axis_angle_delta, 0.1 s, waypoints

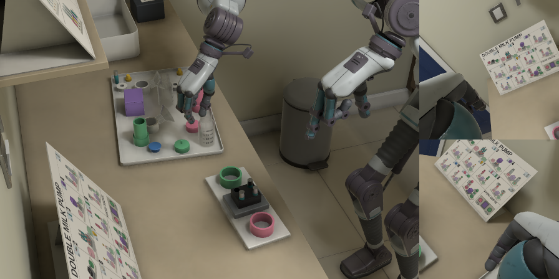R 716 -180 152, 2 1 -100, 98 20 2, 9, tips 21 37 153, 24 78 155, 8 54 93. L 645 295 414, 0 0 -100, -100 0 0, 83, tips 22 14 152, 22 -126 154, 8 -54 93. Base. Camera 1371 1058 1213, -38 -67 -64, -87 50 -1

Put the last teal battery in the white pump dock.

right position: 0.6 -5.4 0.2; rotation: -0.08 -0.19 -0.98 1.3; thumb: 0.0 0.0 0.0; index: 0.0 -0.1 0.0; middle: 0.0 0.0 0.0
left position: 0.0 0.1 0.0; rotation: 0.50 0.86 0.02 0.3; gripper: 8.4; thumb: 0.0 0.0 0.0; index: 0.0 -0.4 -0.2; middle: 0.0 0.0 0.1
base: 0.0 0.0 0.0
